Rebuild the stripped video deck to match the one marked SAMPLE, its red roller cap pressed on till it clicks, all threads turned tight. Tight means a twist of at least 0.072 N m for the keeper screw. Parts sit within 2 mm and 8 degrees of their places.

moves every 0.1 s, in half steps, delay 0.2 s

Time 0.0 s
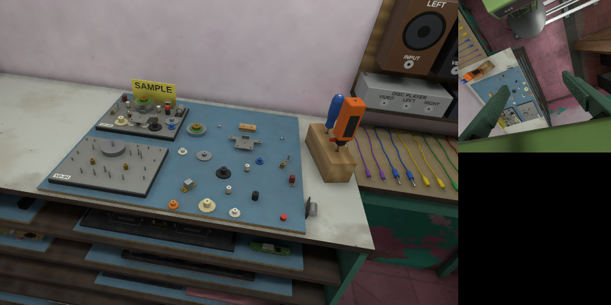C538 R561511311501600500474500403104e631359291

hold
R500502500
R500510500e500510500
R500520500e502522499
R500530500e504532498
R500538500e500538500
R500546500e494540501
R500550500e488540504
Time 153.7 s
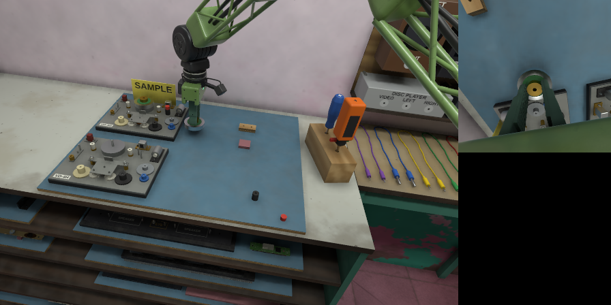C538 R484626443500600500486500401025e546499370

R417478451
R415484448
R415492448
R415498448
R415500448
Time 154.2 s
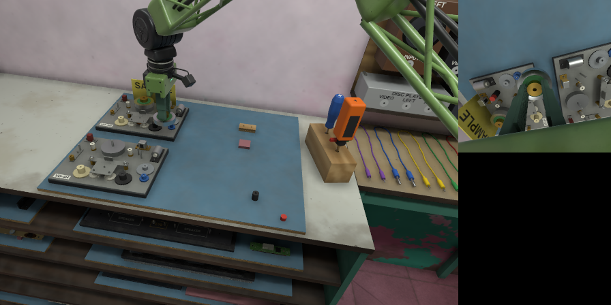C538 R463617430500600500486500401025e537497359

R415502448
R418502448
R422504451
R443512465
R467520481
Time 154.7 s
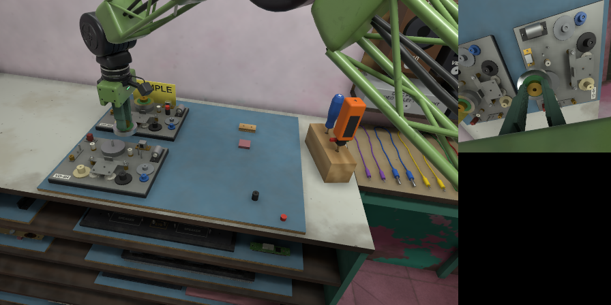C538 R440617415500600500486500401025e523504350

R487518493
hold
hold
R500498500
hold
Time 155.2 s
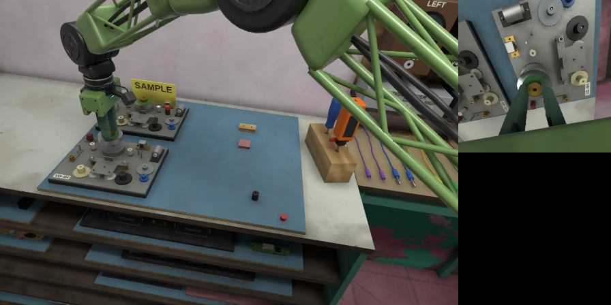C538 R434620411500600500486500401025e517509348

R500502500
R502504499
R502508499
R500510500
R500512500
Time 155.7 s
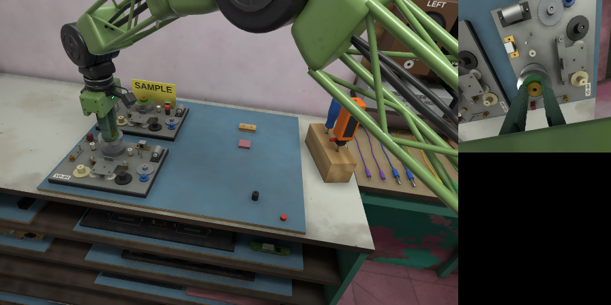C538 R434621411500600500486500401025e517509348

R500514500
R500514500
R500514500
R500512500
R500510500
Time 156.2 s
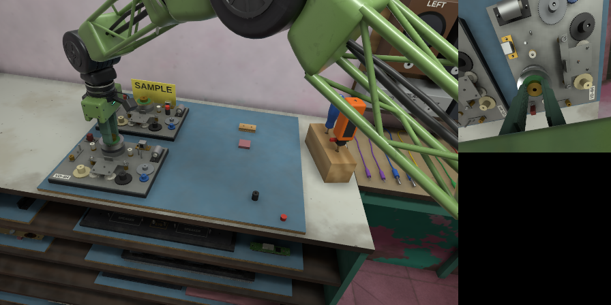C538 R434625411500600500486500401025e517511348

R500506500
R500502500
hold
hold
R500502500500500500510
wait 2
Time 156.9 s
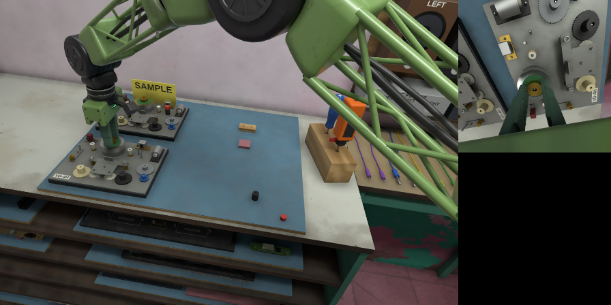C538 R434627411500600500486500401025e516512349

R500500500
R500492500
R500472500
R513454495
R542448485501506502500
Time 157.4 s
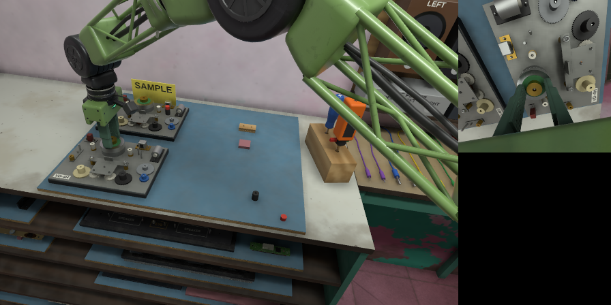C538 R434627411500600500486500401035e516512349

R570454474501512502500
R589472466500514500500
R597492464499516498500
R601498464499516498500
R601498464499516498500
